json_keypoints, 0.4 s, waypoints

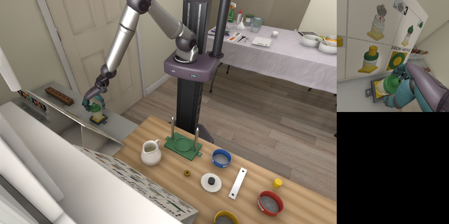R 474 -357 87, -2 1 -100, 59 -81 -2, 61, tips 15 9 124, 21 84 125, 4 85 126, -13 85 121, -28 87 109. Base. Camera 1053 343 771, -69 -31 -66, -41 91 0
{"arm": {"points": [476.4, -358.3, 207.0, 450.1, -324.6, 87.8, 497.6, -389.9, 86.2], "thumb": [15.1, 8.9, 124.3], "index": [21.1, 84.5, 125.4], "middle": [4.2, 84.9, 125.7], "ring": [-12.8, 84.6, 121.2], "little": [-27.5, 87.0, 109.1]}, "base": [0.0, 0.0, 0.000]}

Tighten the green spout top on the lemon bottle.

{"arm": {"points": [476.9, -357.9, 213.3, 438.5, -345.5, 93.3, 515.7, -368.5, 93.3], "thumb": [15.2, 9.0, 124.3], "index": [21.1, 84.3, 125.4], "middle": [4.2, 84.7, 125.7], "ring": [-12.8, 84.4, 122.0], "little": [-27.7, 86.7, 108.8]}}
